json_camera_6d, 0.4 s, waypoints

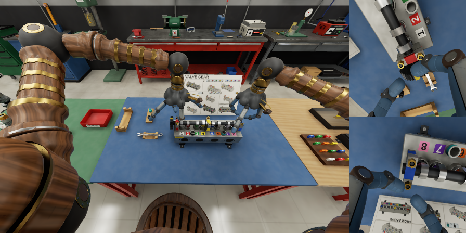R 383 -4 679, 0 67 75, -80 -44 40, 21, tips 0 -20 163, 145 0 158, 0 20 163, -146 0 158. L 12 -12 655, 0 66 75, 32 71 -63, 21, tips 0 20 163, 146 0 157, 0 -20 163, -146 0 157. Base. Head 10 48. Camera 689, 0 -66 -75
{"right": {"position": [0.383, -0.004, 0.679], "rotation": [-0.597, 0.599, -0.534, -0.803, -0.443, 0.400], "gripper": 0.021, "thumb": [0.000, -0.020, 0.163], "index": [0.145, 0.000, 0.158], "middle": [0.000, 0.020, 0.163], "ring": [-0.146, 0.000, 0.158]}, "left": {"position": [0.012, -0.012, 0.655], "rotation": [0.947, -0.241, 0.212, 0.321, 0.708, -0.629], "gripper": 0.021, "thumb": [0.000, 0.020, 0.163], "index": [0.146, 0.000, 0.157], "middle": [0.000, -0.020, 0.163], "ring": [-0.146, 0.000, 0.157]}, "base": [0.000, 0.000, 0.000], "head": [0.176, 0.841]}

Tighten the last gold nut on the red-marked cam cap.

{"right": {"position": [0.383, -0.004, 0.679], "rotation": [-0.597, 0.599, -0.534, -0.803, -0.443, 0.400], "gripper": 0.021, "thumb": [0.000, -0.020, 0.163], "index": [0.145, 0.000, 0.158], "middle": [0.001, 0.020, 0.163], "ring": [-0.145, 0.000, 0.158]}, "left": {"position": [0.015, -0.011, 0.675], "rotation": [0.634, -0.579, 0.513, 0.773, 0.475, -0.419], "gripper": 0.021, "thumb": [0.000, 0.020, 0.163], "index": [0.146, 0.000, 0.157], "middle": [-0.001, -0.020, 0.163], "ring": [-0.145, 0.000, 0.158]}, "base": [0.000, 0.000, 0.000], "head": [0.176, 0.841]}
